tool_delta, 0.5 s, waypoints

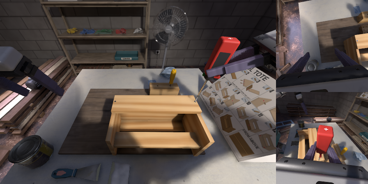R 237 179 305, -78 56 28, 34 0 94, 42. L -325 241 260, 0 94 34, 100 0 0, 112. Base. Head 0 43. Camera 531, 0 68 73, 100 0 0

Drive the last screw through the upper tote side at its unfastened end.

R490499506500500500490 L500500500500500500500 B500500500 E501500
